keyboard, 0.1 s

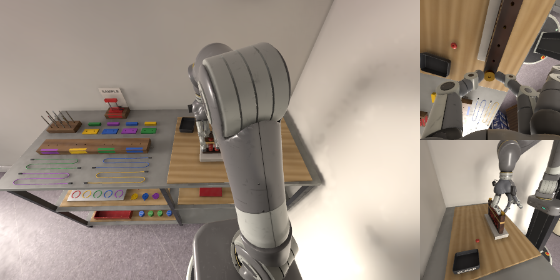R -26 559 547, 0 100 -1, 25 -1 -97, 22, tips 0 -25 176, 30 124 157, 0 21 178, -30 120 161. Base. Camera 774, 0 76 65, 100 0 0

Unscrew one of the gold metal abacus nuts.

> q11 x18 thumb 0 5 -1 index 0 -4 3 middle 0 -6 -2 ring 0 -4 5
